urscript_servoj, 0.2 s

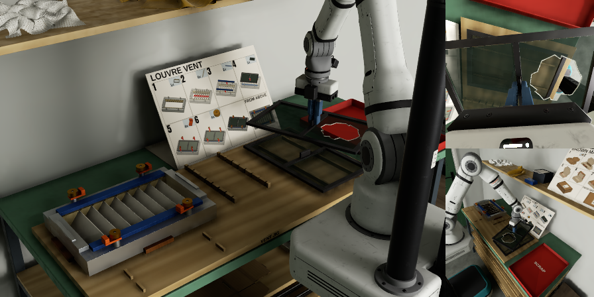R joints 31 25 116 0 39 45, 463 -238 165, 0 0 -100, -97 -25 0, 7. Torso joints 586. Camera -490 947 886, 66 -58 -48, -66 -75 -1
servoj([0.5342, 0.4414, 2.0182, -0.0018, 0.6812, 0.7812])
rq_move(238)
set_torso([0.586])

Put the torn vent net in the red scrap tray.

servoj([0.6598, 0.5164, 1.8878, -0.0038, 0.7333, 0.8012])
rq_move(255)
